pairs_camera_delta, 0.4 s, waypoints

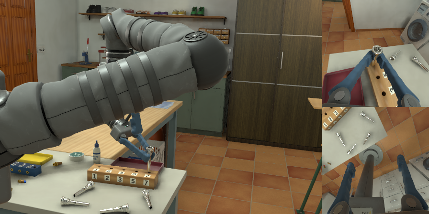R -115 46 918, -4 98 21, 79 16 -59, 124. L -44 178 1243, 67 63 -39, -59 15 -79, 11. Camera 543, 4 -98 -21

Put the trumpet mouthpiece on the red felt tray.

L: position x=-26 y=-16 z=+46 rotation rx=+19.9 ry=+0.5 rz=+22.1 grip=-10
